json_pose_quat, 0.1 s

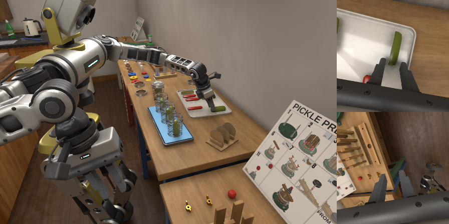R 316 -421 1062, 29 0 -96, -91 -31 -28, 28. L 558 252 893, 36 12 -93, 31 -95 0, 32. Base. Camera 478 -705 1413, -12 86 -50, 99 12 -3
{"right": {"position": [0.316, -0.421, 1.062], "rotation": [0.086, -0.801, 0.580, -0.119], "gripper": 0.028}, "left": {"position": [0.558, 0.252, 0.893], "rotation": [0.030, -0.969, -0.154, -0.189], "gripper": 0.032}, "base": [0.000, 0.000, 0.000]}

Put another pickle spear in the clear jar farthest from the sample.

{"left": {"position": [0.558, 0.252, 0.880], "gripper": 0.029}}
